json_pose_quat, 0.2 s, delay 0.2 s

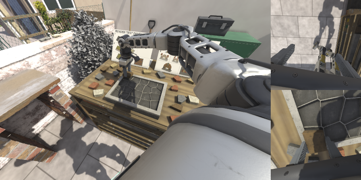R 565 -326 104, 0 0 -100, -50 87 0, 49. L 330 400 359, 0 0 -100, 33 -94 0, 110. Base. Head -37 47. Camera 104 -48 496, 54 -41 -73, -60 -80 0
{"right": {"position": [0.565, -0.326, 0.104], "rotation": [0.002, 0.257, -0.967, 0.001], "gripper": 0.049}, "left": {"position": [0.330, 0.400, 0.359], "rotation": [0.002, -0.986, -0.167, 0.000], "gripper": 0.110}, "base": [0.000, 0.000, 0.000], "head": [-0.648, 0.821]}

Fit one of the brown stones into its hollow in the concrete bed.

{"right": {"position": [0.564, -0.325, 0.085], "gripper": 0.039}, "head": [-0.647, 0.821]}
